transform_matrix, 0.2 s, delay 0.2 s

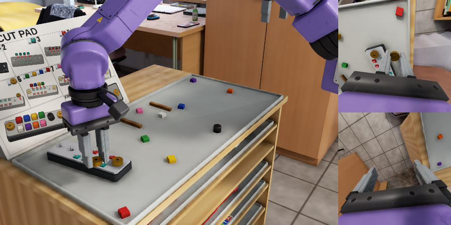R 500 -159 228, 0 0 -100, 0 100 0, 94. L 300 674 85, 0 0 -100, 7 100 0, 23. Base. Camera -256 939 469, 70 -57 -43, -63 -77 -1
right matrix: -1.000 0.001 -0.001 0.500 0.001 1.000 0.000 -0.159 0.001 0.000 -1.000 0.228; gripper: 0.094
left matrix: -0.998 0.069 -0.002 0.300 0.069 0.998 0.003 0.674 0.002 0.003 -1.000 0.085; gripper: 0.023
base: 0.000 0.000 0.000

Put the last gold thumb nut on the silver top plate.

right matrix: -1.000 0.001 -0.001 0.500 0.001 1.000 0.000 -0.160 0.001 0.000 -1.000 0.228
left matrix: -0.799 -0.602 0.004 0.391 -0.602 0.799 0.003 0.677 -0.006 0.000 -1.000 0.088; gripper: 0.000
